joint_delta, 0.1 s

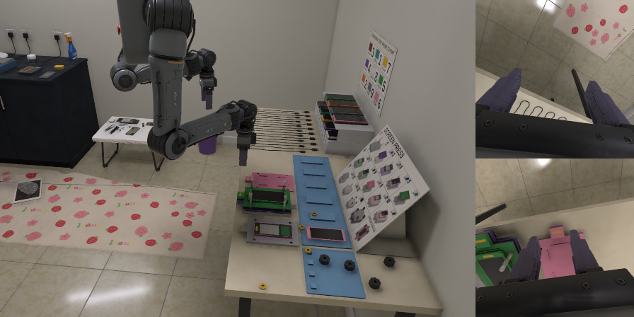R joints -10 8 -35 105 8 -93 48, 310 -72 101, 0 0 -100, 34 94 0, 44. L joints -32 -1 9 134 16 -102 -23, 239 311 195, 0 0 -100, 0 100 0, 94. Torso joints 620. Base. Camera -54 -1219 828, 24 82 -52, 96 -27 3

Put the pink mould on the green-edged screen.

R503492508475497519493500 B500500500
